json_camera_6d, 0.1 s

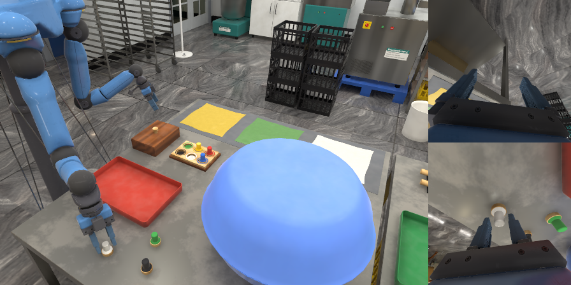R -344 324 926, 19 93 32, 80 -34 49, 38. L -346 -228 1724, 36 72 59, -16 -57 81, 94. Base. Camera 846, 1 -82 -58
{"right": {"position": [-0.344, 0.324, 0.926], "rotation": [-0.567, -0.162, 0.808, 0.801, -0.337, 0.495], "gripper": 0.038}, "left": {"position": [-0.346, -0.228, 1.724], "rotation": [-0.918, 0.386, 0.091, -0.160, -0.571, 0.806], "gripper": 0.094}, "base": [0.000, 0.000, 0.000]}

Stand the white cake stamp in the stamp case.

{"right": {"position": [-0.344, 0.331, 0.932], "rotation": [-0.566, -0.160, 0.808, 0.801, -0.337, 0.495], "gripper": 0.036}, "left": {"position": [-0.346, -0.228, 1.724], "rotation": [-0.918, 0.386, 0.091, -0.160, -0.571, 0.806], "gripper": 0.094}, "base": [0.000, 0.000, 0.000]}
